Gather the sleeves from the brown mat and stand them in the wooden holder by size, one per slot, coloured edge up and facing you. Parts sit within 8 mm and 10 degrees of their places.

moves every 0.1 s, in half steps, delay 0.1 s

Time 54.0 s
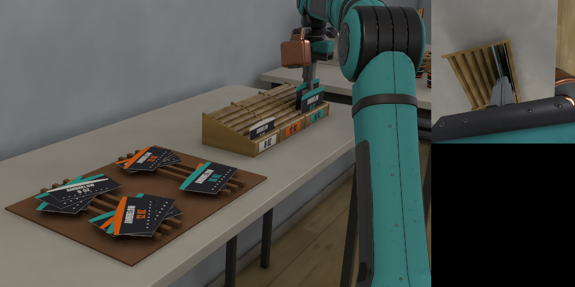C520 R567590599500600500582500443000

hold
R501502496500500500510
hold
hold
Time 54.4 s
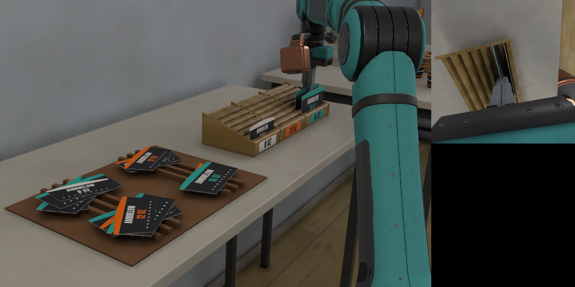C520 R567592599500600500582500443008

hold
hold
hold
R501484499
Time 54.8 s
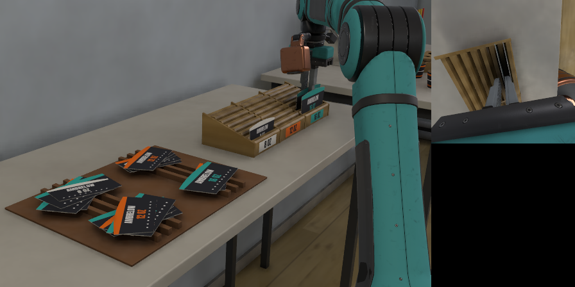C520 R567592599500600500582500443010

R497470494
R488448475500498500500
R472438447
R451448409501494501500
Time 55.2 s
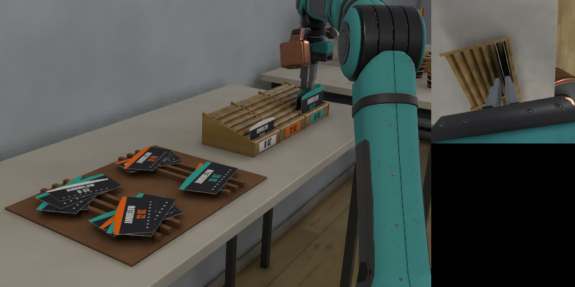C520 R566587597500600500583500443010

R432470378501492501500
R420492359500490500500
R416504352500490500509
R416512349500490500500
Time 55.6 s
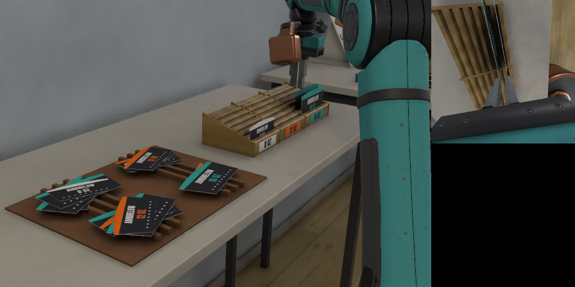C520 R555582578500600500585500447010

R416514347500490500519
R416516347499490501500
R414516345499490501514
R414520345499490501500
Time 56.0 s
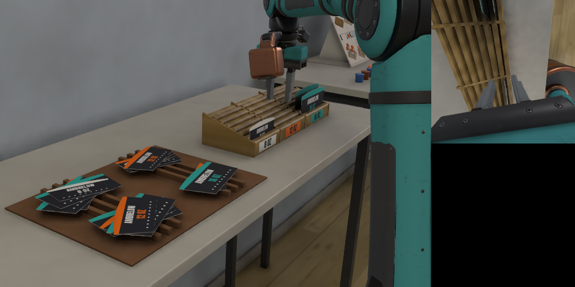C520 R540585553500600501588500452045

R414520345499492501513
R414522345499492501500
R413524347499490501512
R413526347499490501500
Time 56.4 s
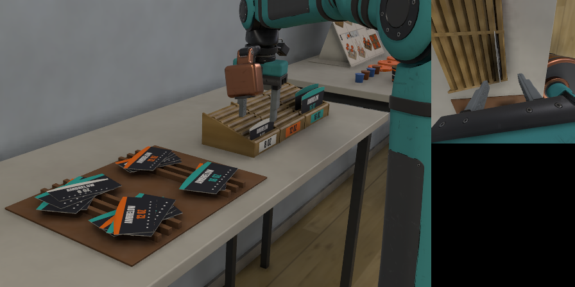C520 R526589528500600501590500456072

R413528347499490501506
R414530348499490501500
R417534354499490501500
R429536373499490501500
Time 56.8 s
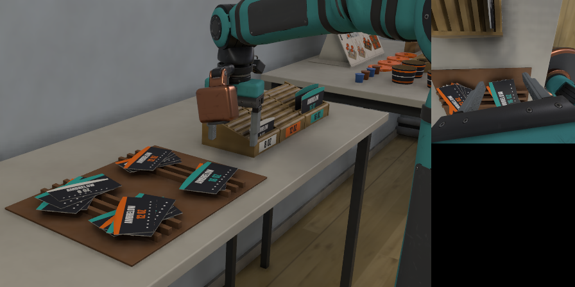C520 R511595502500600501592500462080

R443536396
R463532434
R480526465
R492514488
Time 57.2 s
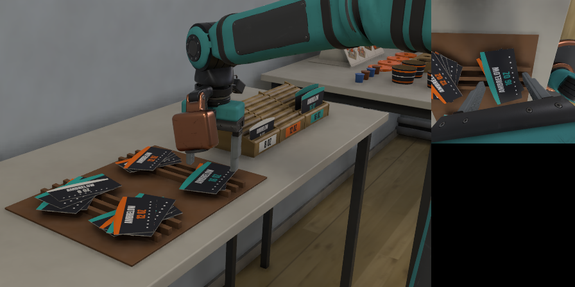C520 R503601486500600501594500465080

R498506496
hold
hold
hold
R500506500
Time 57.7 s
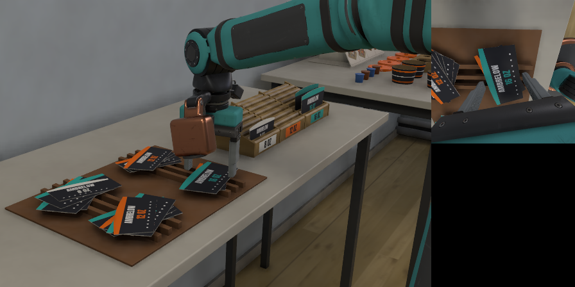C520 R502603486500600500594500465080

R500516500
R501518499
R500514497
hold
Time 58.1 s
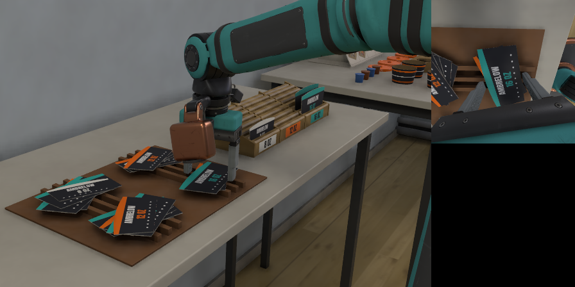C520 R502605486500600500594500465080

hold
hold
R501498499500500500492
hold
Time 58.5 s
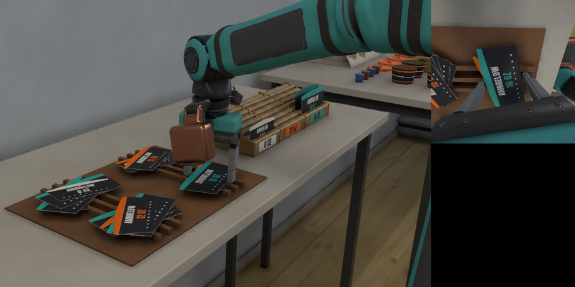C520 R502606486500600500594500465080

R501498499500500500492
hold
hold
R501498499500500500492
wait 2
R501490499
R504482498500502500500
R519470503500516500500
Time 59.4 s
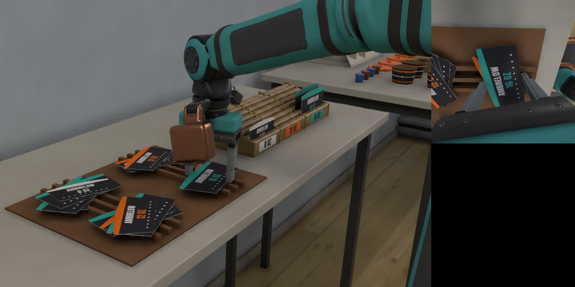C520 R502605486500600500594500465075

R536466508500534500500
R547470514500560500500
R550478516500582500500
R549488518501596499500
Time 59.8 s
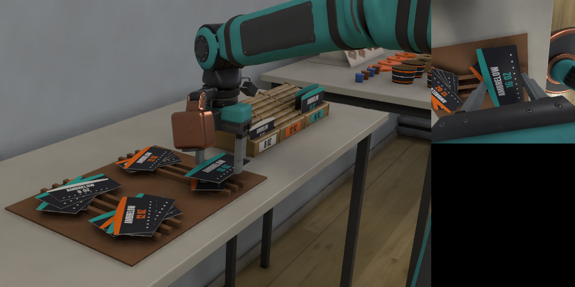C520 R508600488500600500580500440075

R549492518501602499500
R549496518501602499500
R552496518501602501500
R555498520501602501500
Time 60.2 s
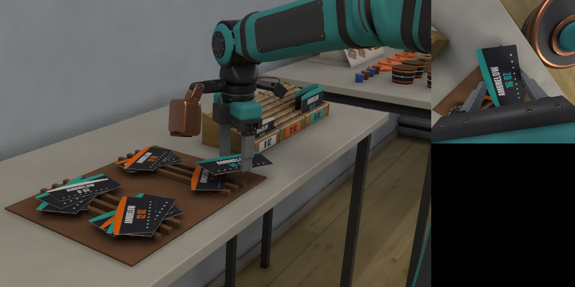C520 R515600491500600500539500408075

R556498522500602500500
R559498524501604499500
R558500526501604499500
R559500527501604499500
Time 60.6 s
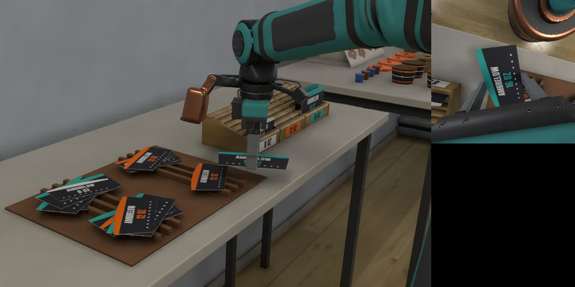C520 R524600495500600500480499402075

R559502527501602499500
R559504530501602499500
R558504531501602499500
R556506530500604500500
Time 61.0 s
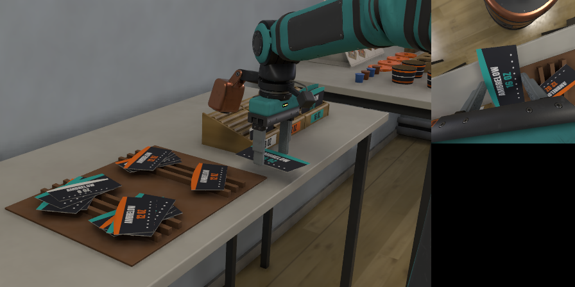C520 R534600500500600500428500430075

R554506530500602500500
R552508529501602499500
R549508529501602499500
R548508528501602499500
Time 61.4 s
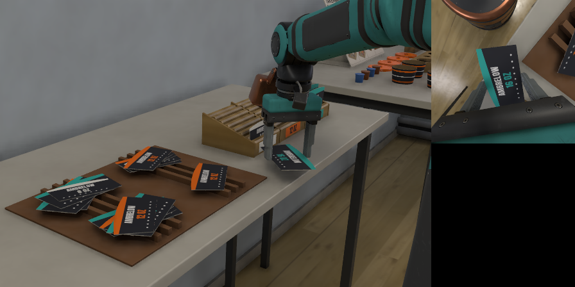C520 R544602506500600500400500491075

R547510529500602500500
R549514532500596500500
R550520535499584499500
R544526529500556497500
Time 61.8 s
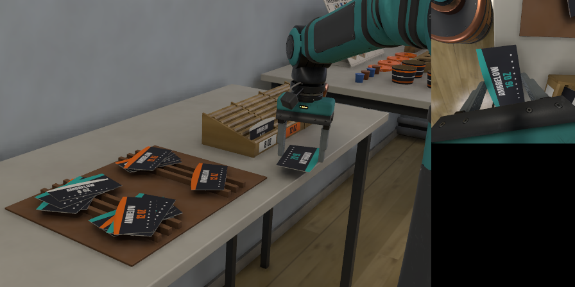C520 R551604511499600500408499540075

R532528521
R517524511501510499500
R507516504
R501508499
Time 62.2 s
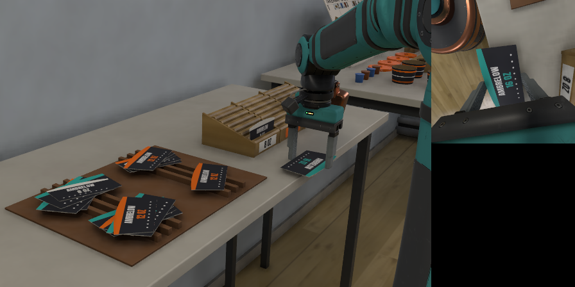C520 R556609514500600500417500556075

R501504496500500500510
R500500497
hold
hold
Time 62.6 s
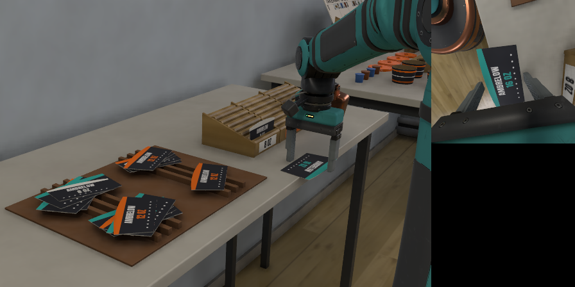C520 R556610514500600500417500556085

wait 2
R503492497506500508500
R503486497512500516500
R504480496520500529500
R505478494526500537500
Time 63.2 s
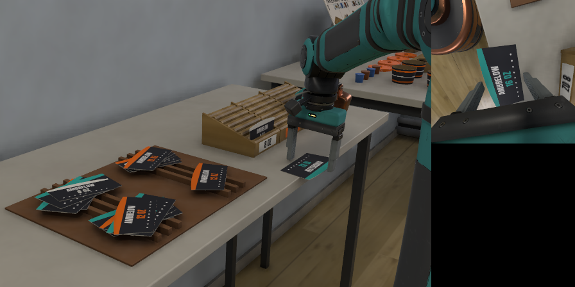C520 R556609514495600503418494556085

R508482494530500541500
R512486490532500545500
R515492489532502545500
R518494486532502545491
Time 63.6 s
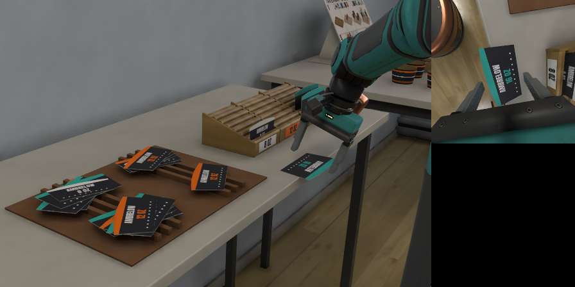C520 R557606513471594519422465553085

R518498486532502545500
R518498486533500544490
R516500488532500545500
R515502489532500545492
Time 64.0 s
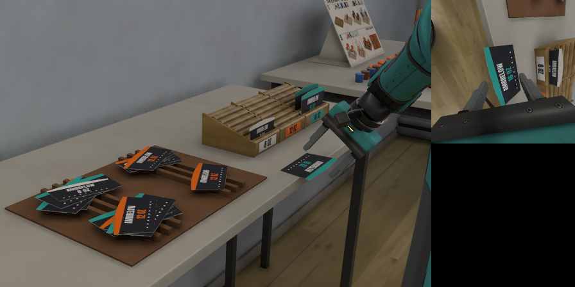C520 R560606511449578535435438544067

R512504490532500545500
R510506493532500545489
R505506494532500545500
R501506499532502545489
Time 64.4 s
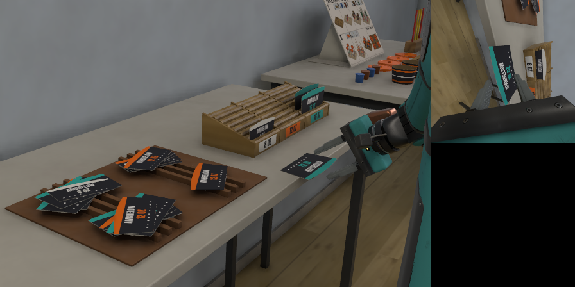C520 R562607510431555547454417531048

R494502503532502545500
R489498509530500544493
R484494512527500538500
R484496512520500532500
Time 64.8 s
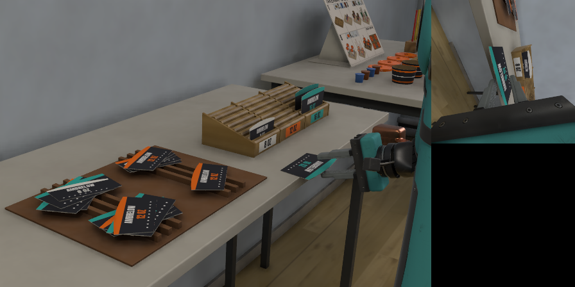C520 R561608511421527554477404515030

R488496508514500521500
R493496502506500511470
R499496499
hold
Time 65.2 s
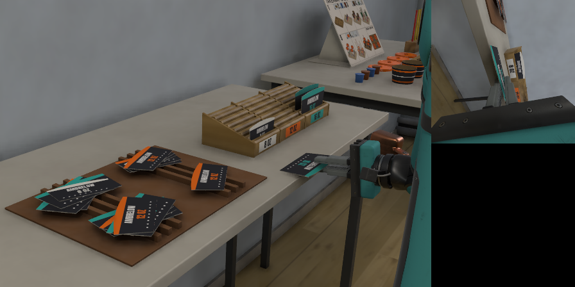C520 R559608513418514556489401508000

hold
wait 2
R500484497
R500470503501500496500
R502444521506496479500
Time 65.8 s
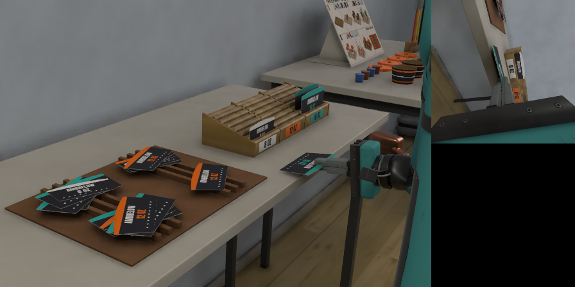C520 R559607513418514556489401508000

R506428544514492456500
R508422559524484432500
R509428568533476419500
R507436572540468412500
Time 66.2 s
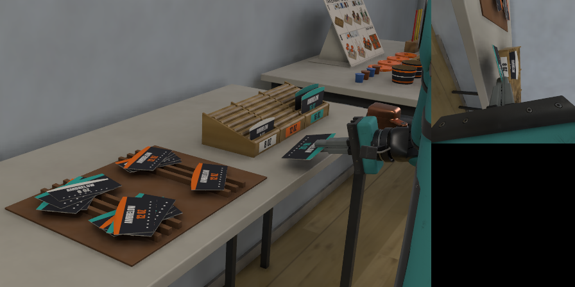C520 R559598518420527554469405501000

R507440575543462412500
R508444580543454415500
R508448583539448419500
R507450587536444422500
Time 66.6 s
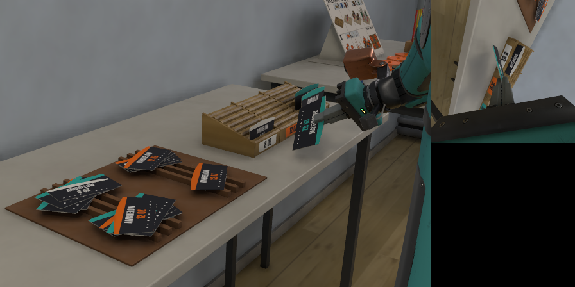C520 R560588531430553547430435470000

R507452590534440425500
R504452593529436427500
R504456596525432431500
R504458596520428434500
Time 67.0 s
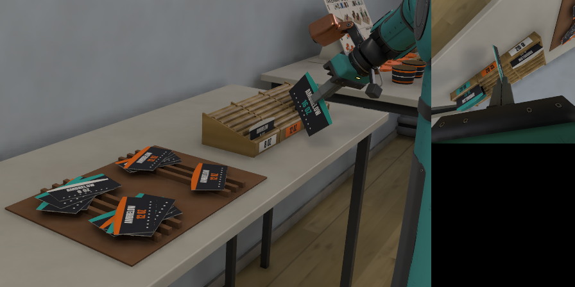C520 R561580546444574538427478436000

R504462596517424437500
R501464596513420439500
R500468595509418443500
R500470592503418446500
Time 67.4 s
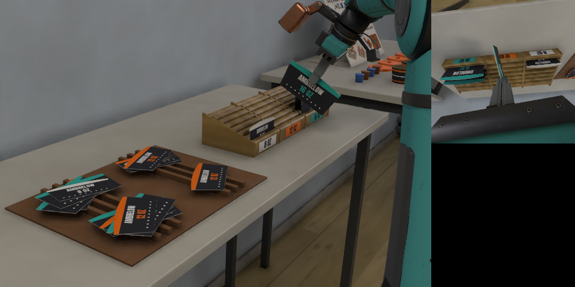C520 R562574563462589526459509409000

R500474589498416449500
R499478586495414452500
R498480585491412457500
R499484581491408462500
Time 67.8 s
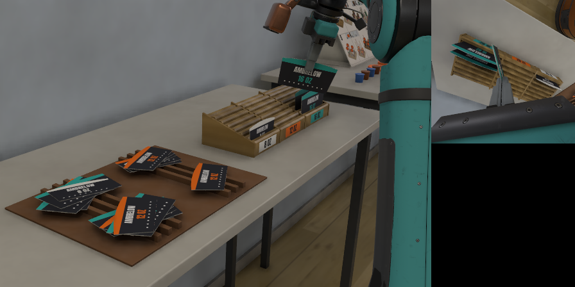C520 R562570578481597512511514402000

R501486579492406471500
R506492579495404479500
R510498577495410487500
R510508560498434493500
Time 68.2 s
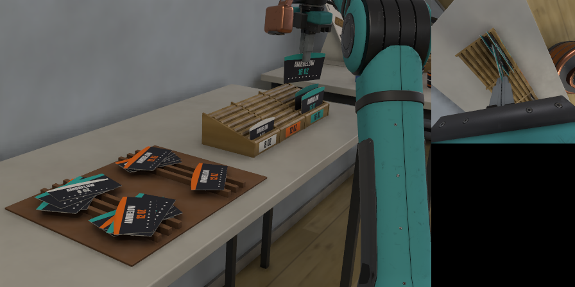C520 R562568593497600502562504422000

R507514539498464496500
R505510518
R503504506
hold
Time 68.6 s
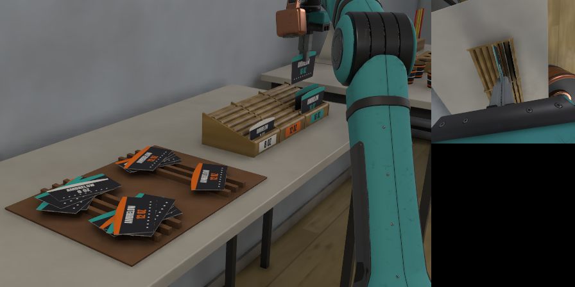C520 R563570601500600500582500443000

hold
hold
R500508497
R500522497500498500500
R500544497
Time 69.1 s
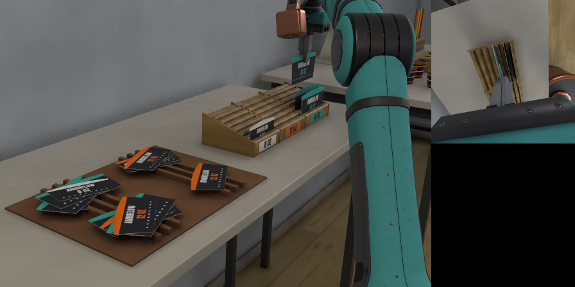C520 R563571602500600500582500443000

R501556496
R501554496
R501542496
R501534499
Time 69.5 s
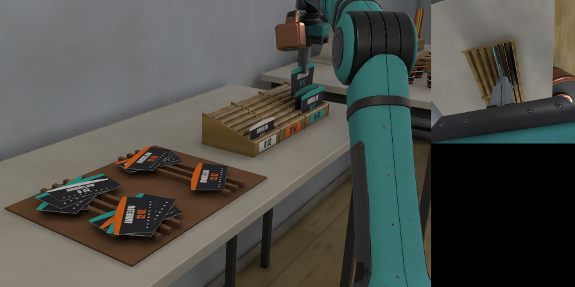C520 R563579601500600500583500444000

R500534497
R500536497
R500536497
R500528497
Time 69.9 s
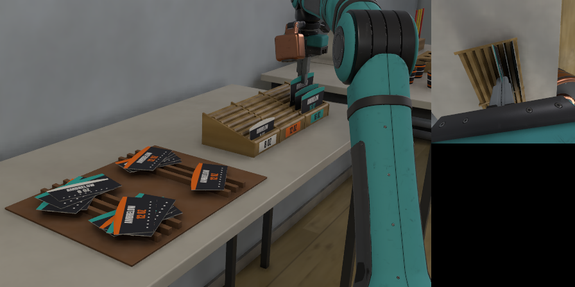C520 R563586601500600500583500444000

R501520499
hold
R501502496500500500510
R501498496
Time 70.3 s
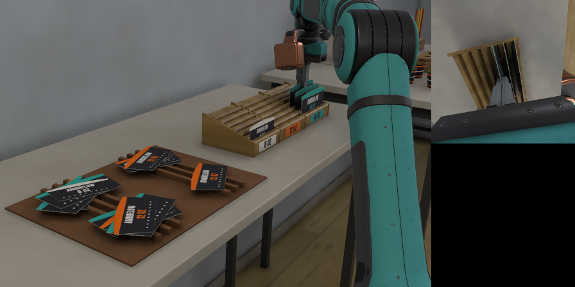C520 R563590602500600500583500444000

hold
hold
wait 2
R501484499
R498468493
